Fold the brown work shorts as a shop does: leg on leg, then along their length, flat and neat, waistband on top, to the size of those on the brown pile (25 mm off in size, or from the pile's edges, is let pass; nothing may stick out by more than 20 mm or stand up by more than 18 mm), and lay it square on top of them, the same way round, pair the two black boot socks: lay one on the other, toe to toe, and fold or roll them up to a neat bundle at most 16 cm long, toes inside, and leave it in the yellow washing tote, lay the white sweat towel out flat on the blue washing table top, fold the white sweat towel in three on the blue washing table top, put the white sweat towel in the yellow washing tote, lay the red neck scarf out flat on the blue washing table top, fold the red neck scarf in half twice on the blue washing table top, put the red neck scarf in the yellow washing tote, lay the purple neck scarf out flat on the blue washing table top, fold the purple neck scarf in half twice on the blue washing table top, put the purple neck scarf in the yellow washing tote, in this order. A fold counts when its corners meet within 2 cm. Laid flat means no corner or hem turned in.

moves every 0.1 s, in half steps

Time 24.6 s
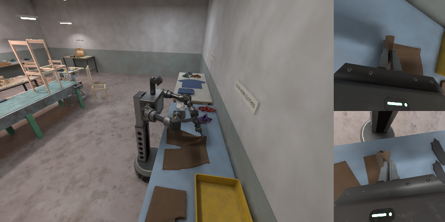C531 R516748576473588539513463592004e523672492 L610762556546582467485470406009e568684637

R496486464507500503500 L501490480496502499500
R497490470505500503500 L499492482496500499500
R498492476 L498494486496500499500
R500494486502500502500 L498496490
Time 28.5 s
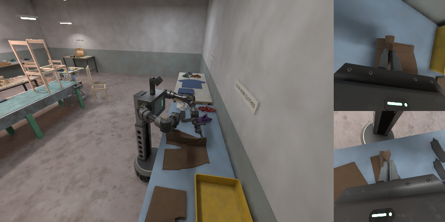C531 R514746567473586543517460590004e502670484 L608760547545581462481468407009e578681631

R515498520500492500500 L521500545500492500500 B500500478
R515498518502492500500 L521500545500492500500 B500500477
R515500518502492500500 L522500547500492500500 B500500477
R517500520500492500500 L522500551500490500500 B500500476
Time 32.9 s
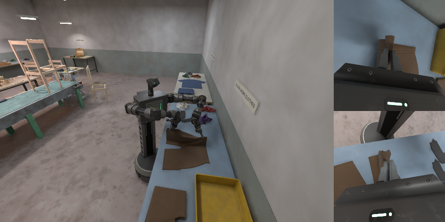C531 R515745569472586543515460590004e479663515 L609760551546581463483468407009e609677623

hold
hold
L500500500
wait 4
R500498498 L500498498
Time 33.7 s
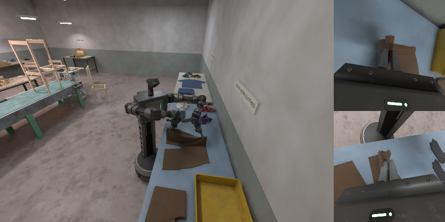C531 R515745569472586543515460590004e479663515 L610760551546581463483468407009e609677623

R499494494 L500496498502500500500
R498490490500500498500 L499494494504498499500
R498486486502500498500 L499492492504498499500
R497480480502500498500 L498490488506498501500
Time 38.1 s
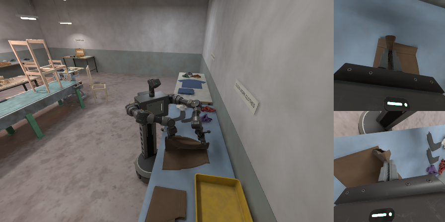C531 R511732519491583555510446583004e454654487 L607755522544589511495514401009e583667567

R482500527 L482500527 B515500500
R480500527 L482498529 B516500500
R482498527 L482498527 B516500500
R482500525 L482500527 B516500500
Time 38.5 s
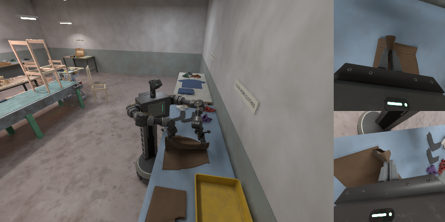C531 R511732519491583555510446583004e454655479 L607755522543589511495514401009e590665565

R482500525 L484500527 B515500500
R484500525 L486500525 B513500500
R486498525 L485500523 B512500500
R487498520 L485500521 B511500500
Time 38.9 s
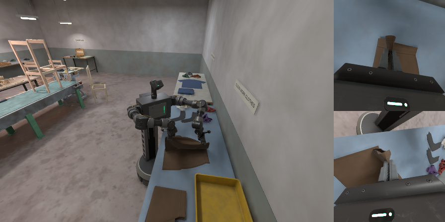C531 R511733519491583555511446583004e455656473 L607755522543589511495514401009e595664563

R488498516 L488498516e500492502 B509500500
R492498511 L492500513 B507500500
R493500509 L493500509 B505500500
R495498507
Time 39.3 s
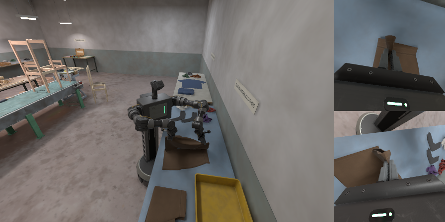C531 R511732519491583555510446583004e456657469 L607756522543589511495515401009e598663561

hold
L500498502
hold
hold
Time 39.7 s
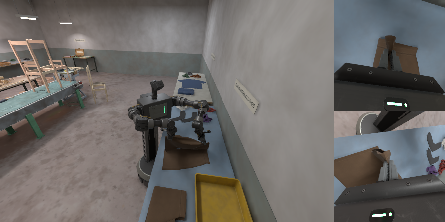C531 R511732519491583555510446583004e455657469 L607755522543589511495515401009e598663561

hold
hold
hold
hold
hold
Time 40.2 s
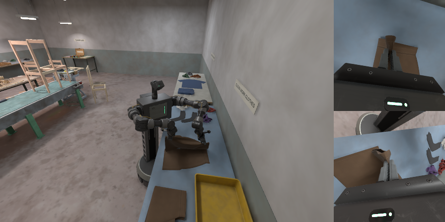C531 R511732519491583555510446583004e455657469 L607755522543589511495515401009e598663561

R498498502
R499496504 Le493490495
R498492511 L500498502
R497488517 Le493486497
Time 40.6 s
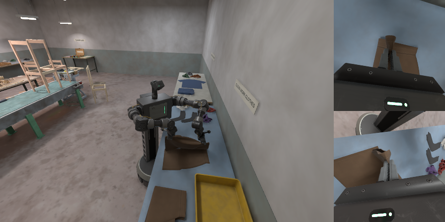C531 R511732520491583555511446583004e455657469 L607755522543589511495515401009e597662560

R496484523 L499498506
R497486529 L501498506e494484499
R495492535 L502498510e494482499
R494498541 L502498510502500500500e496484501
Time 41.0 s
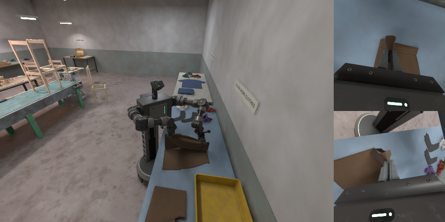C531 R510729526491583555510446583004e456656470 L607755523543589511495515401009e596658560

R494506539 L502500510e501492504
R497514531 L501502508
R500526510 L500506502
R499534492 L501510496502498500500
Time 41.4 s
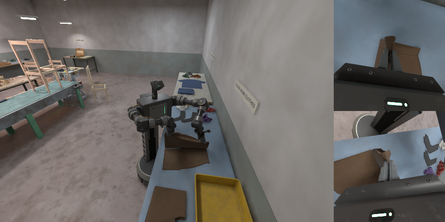C531 R510732532491583555510446583004e458659470 L607755525543589512495515401009e596658561

R499538478 L500512490
R500534474 L498512486504500499500
R499532470 L497512484504500499500
R501526467500500498500 L497512484
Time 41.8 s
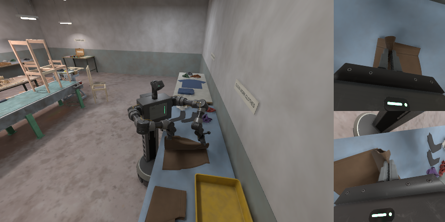C531 R510740527491583555510445583004e457663468 L607758522543589515496518402009e594661557

R501524465 L499510482502500500500
R500522464 L499508480502500500500
R498520462 L499508480504500499500
R498520462500502498500 L499510482
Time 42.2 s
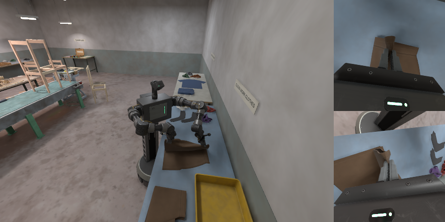C531 R510744519492583555510445583004e456665468 L607760518543589517497520402009e590663554

R498522462 L499510480502500500500
R498522464 L499510482502498500500
R498524464 L499512482
R499526466498500498500 L499512484502500500500
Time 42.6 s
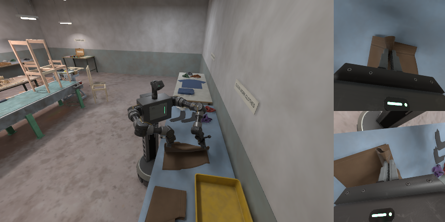C531 R509749512493583555510445583004e455667467 L607763514543588518497522402009e587667550

R499526466 L499512482
R499526466 L497512482
R499526468498500500500 L497514484
R499528468 L499514484
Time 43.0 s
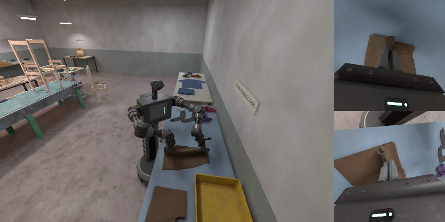C531 R509755505493584554510446584004e455669466 L606765511543588519497522403009e584670547

R499528468496500499500 L499516484502500498500
R499530468 L499516484
R497528468 L497514484
R497530468498500500500 L497514484500500500500
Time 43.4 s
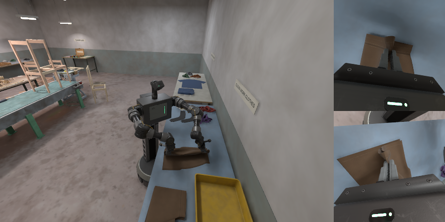C531 R509761498494585553510448585004e456672466 L606769507544588520497523403009e580674544

R499528468496500499500 L497516484
R499530470 L499518484
R499530468496500499500 L499518484
R499530468 L499518484498500500500
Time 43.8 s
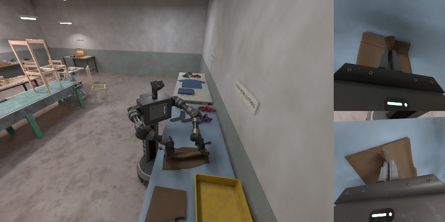C531 R509767491494586551509450586004e457675467 L606772504544588520497523403009e576679541

R499530468496500499500 L499520484
R500530472496500499500 L499522484
R500532472496500499500 L499522484
R497534470 L500520486498502498500
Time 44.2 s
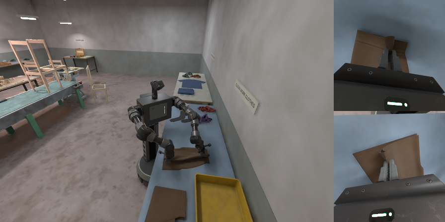C531 R509773485495587549509452587004e459678467 L606777501543588519498523403009e572684539

R498534472496500501500 L498522486
R498536476496500501500 L498524488498500500500
R499534480496500499500 L498526490498500500500
R497532482 L501522492
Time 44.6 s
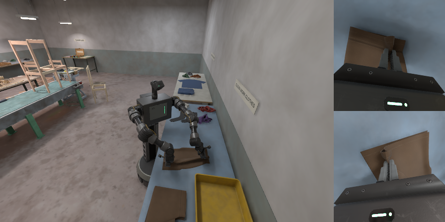C531 R508781480495588547509453588004e461683469 L606782498543588518497521402009e569690538

R498526486 L501518494
R498520490498500500500 L499514494498500500500
R499514494 L499510496e499516504
R500508498 L500506500e500514502
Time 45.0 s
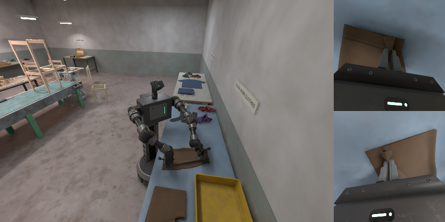C531 R508785477495589546509454588004e463686469 L605785497543588517497520402009e567694538

L500502500e501508504
hold
hold
hold
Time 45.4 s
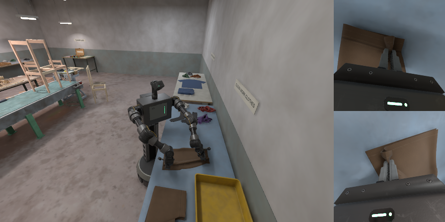C531 R508786477495589546509454589004e463687469 L605785497543588517497520402009e567695538

hold
R500500500498500500500
R500500498496500501510 L500500500498500500500
R500500498494500501505 L500500498
R499500496492500501514 L500500498496502501509
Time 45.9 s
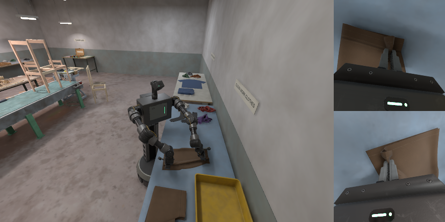C531 R508786477495590544509457590009e463686469 L606785497543589516497519402009e568695538

R499500496488500500500 L499502496494502501500
R499502494486498500521 L501502492494502501520
R500502490482498501500 L500502488492502499500
R499502484480500501503e498494498 L497500484488502500503
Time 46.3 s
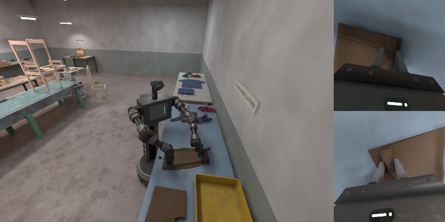C531 R508786475494594535509466594029e462684469 L605786495543589512495515401029e570693539

R498500474480500501500e498494498 L499498478484502501500
R497500466480498503500e505494503 L498498472482504501500
R496500464482498503500e505492505 L495498470484506499500
R498496464484500501500 L496494472484504499500e522500511
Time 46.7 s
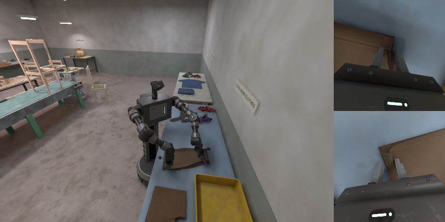C531 R507786469493597522508479597032e462683469 L605786490544590500493504400032e575691541

R496494464486500500500 L496492472486502498500e516502512
R497492466490500502503e496502499 L496490474488502498503e509502509
R497488468490500502500e496504499 L494486475489504498500
R497484470492500501500e498494498 L494484477489502498500
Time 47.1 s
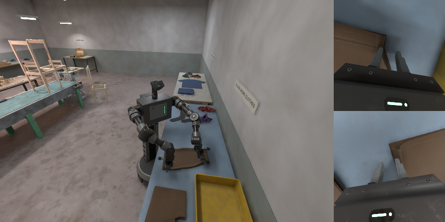C531 R507785462492599513509487599032e462682469 L604784484545589491491495401035e577691542

R498478472492500501500e502482500 L495478481491502497500
R501474480 L496474488493502497500
R503468483496500499500 L497466492494502499500
R500472488498498500503 L492472499496500501503
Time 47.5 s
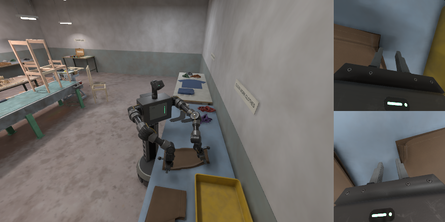C531 R507780457492599510509491599035e462679469 L603778481546588486489489401035e579687543

R502468489 L491468497
R503468491500500500500 L489470498498500500504
R503470493 L490470500
R501472496 L490470502498502500500
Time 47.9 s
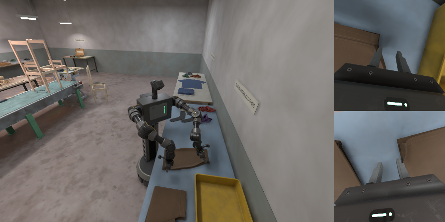C531 R507773455492599509508492599038e462674469 L601772481546588484490488401039e580682544

R502474498 L492474501
R502478498500500500503 L494478503
R502484500 L494484501
R500486500 L494488501
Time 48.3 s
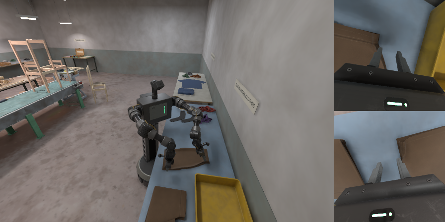C531 R508769455492599509508492599040e461671469 L599767481546587483489487401039e581678545

R500490500 L496492501
R500494500 L498494500
hold
hold
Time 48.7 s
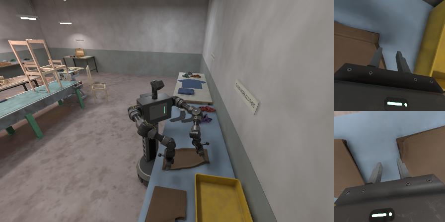C531 R508767455492599509508492599041e461670469 L599766481545588483489487401039e581678545

hold
R500500502 L498500502
R499500506502500500496 L497498505498498500500
R498502512504500499500 L497496507498496502500
R495504519504500499493 L495496507498496502500
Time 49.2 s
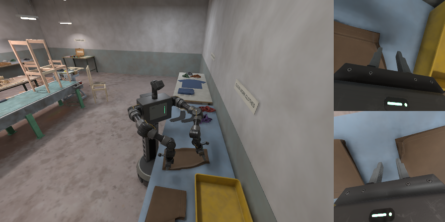C531 R507767456492599510508490599037e461670469 L598766482545588483490486401039e582677545

R494506527506500499500 L492494511498494502500
R495508531508500497494 L490494514499492504503
R494510537510500496500 L489492518499490506500
R495512543512502496492 L485492523497490507500
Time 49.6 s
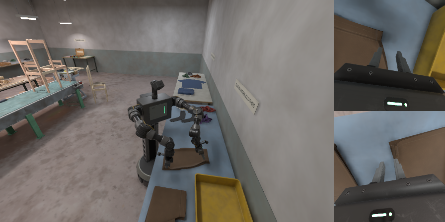C531 R506769462494599515508485599026e457672467 L597765485543589485496485401042e584676546

R495516545512502496500 L482494525497488507500
R495520545512500496494 L480496527497488507500e509484509
R493522544512500496500 L478496526497486509500e507482507
R495524545512500496497 L476498528497484509500e507486507
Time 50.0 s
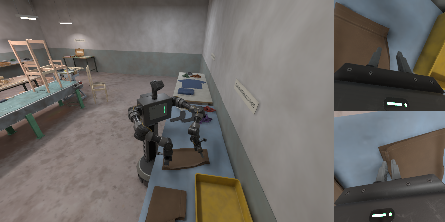C531 R505773472497597523508477597012e454676465 L592764490540590486505483402042e586674548

R497526543512502496500 L476498528497482509503e507488507
R498530541509502494500 L476500530497482509500e505486505
R500532536509500494500 L474500530497480509500e507484509
R499534533509500494493 L472502531495480509500e507484509
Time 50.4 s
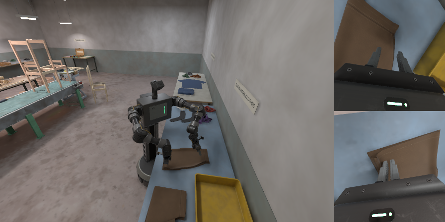C531 R505779480500595530508470595007e451682464 L587764496536592489519481404045e588671550

R499538520507500495500 L471500533496478511500e505480507
R499540506506502497500 L467502536496476513504e505480507
R499538494 L468504538496474513500
R499530484 L466506538496472513500
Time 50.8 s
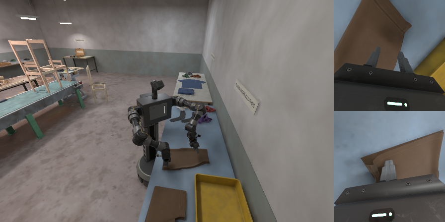C531 R505787482502594534508466594000e451688464 L581764503531595491537480409049e589668552

R500518472 L468506538496472513500
R498510462 L469506537498470512504e512496512
R495506456 L469506535498470512500e510494511
R495502454498500498500 L469504531498470512500
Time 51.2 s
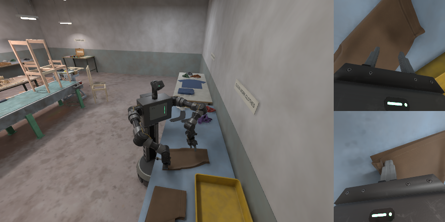C531 R504790475502594534508466594000e452690465 L575765511524597495557482420053e592668554

R497500454496500499500 L468504529496468513500
R497500458494500501500 L470506529496468513504e512504510
R500496464492500501500 L472508531498468512500e509502509
R503488469490500502500 L471508531500468510500e509502509
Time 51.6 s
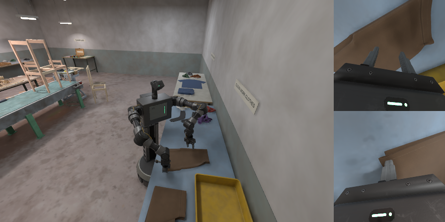C531 R504790466502595531508469595000e453689465 L568766517516599497575486436057e595668556

R506478473486500500500 L469508531500468510500
R509466478486500500510 L470506529500468510504
R512460484486500500508 L472506529500468510500
R517458489486500502512 L474508528500468510500
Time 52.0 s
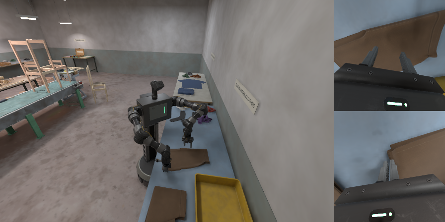C531 R505784461502598522508478597010e453684465 L562768523510600499589491455061e597671558

R519458493486500502500 L475508522500470510500
R517460495488500502507 L477508520500472510500
R518464499490500500500 L480508515499476508500
R516470501492500501503 L483504511499480506503
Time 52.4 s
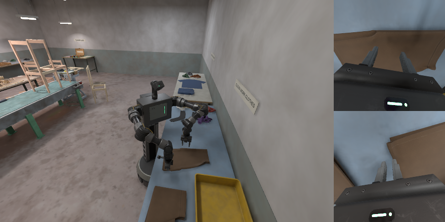C531 R509776460501599513508487599016e456677466 L558770528503600500597497474061e599674560

R512474502492500501500 L487504508501486504500
R509482503 L491504507501490504500
R506488501 L495502505500492502500
R504492501498500500500 L498500502
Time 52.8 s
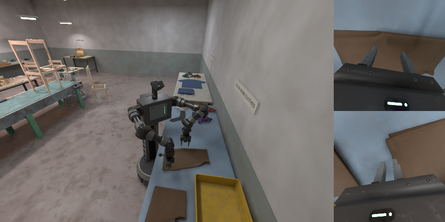C531 R511772461501600510508490599019e457674467 L556770529501600500598499483064e600676561

L498500500500498502500
hold
R500500500
hold
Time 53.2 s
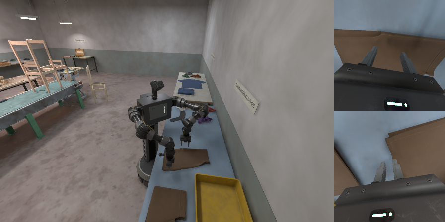C531 R512771461501600509508491599019e457674467 L555770529500600500599500483064e600676561

hold
R502500502500502500500
R507500503500506500504
R511500506500510500500 L498502502500498500500
R515500508498516500508 L498504502
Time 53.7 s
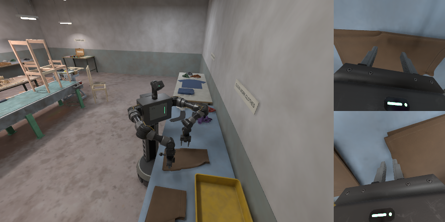C531 R513771461501600509512491599024e458674467 L555771529500600500599500484064e600676561

R524500510498524502500 L496504503500498500500
R529500514498530502506 L496506501500496500500
R533500515498534502500 L494508501
R535502517498536502505 L494508503500496500500
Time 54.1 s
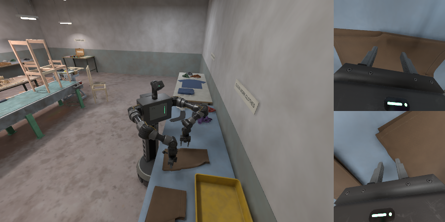C531 R519771464501600507532493595033e463676470 L554772529500600500599500486064e600677561

R535502517496538503500 L494508503500496498500
R535502517496540503505 L494508503500496498500
R535502519498538502500 L494508501500496500500
R533504517498538502506 L496508501500496500503
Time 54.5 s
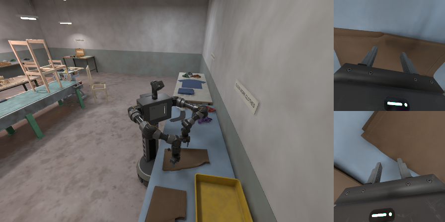C531 R526772467501600506557495582043e470679473 L553773530500600500599500489064e599679560

R535502517496538503500 L496510501500496500500
R535502515496538503503 L496510503500496500500
R535504517498538502500 L496508503500496500500
R535506519498538500503 L496508503500496500500
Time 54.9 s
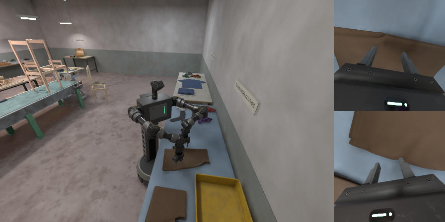C531 R533772470500600504577498564052e477682478 L553775530500600500600500492067e598680559

R535508519498538500500 L494508501
R537510518498538500504 L494508501500498500500
R537514518498538500500 L496508501498498500500
R537516518498538500503 L498508500
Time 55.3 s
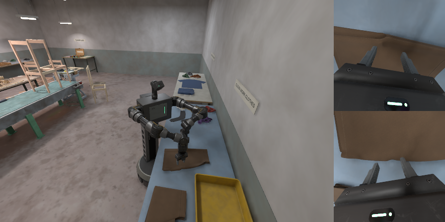C531 R541775474501600502592498540059e484686485 L552777530500600500600500494067e598682559

R533518517498538500500 L498510502500498500500
R529520516498538500503 L496510501500496500500
R524522512496538501500 L496514501
R520526511496536503500e531516542 L498518500500498500500e493508497
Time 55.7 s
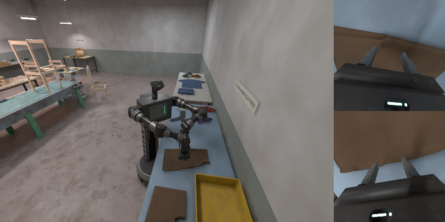C531 R547779477500600501599499514065e491691493 L551779530500600500600500496067e598684558

R513534508498528500500e523520533 L500528502
R509538505500518500500e517524530 L500534500
R502538502500512500500e512526524 L498536500
R500532502e509526521 L498532500
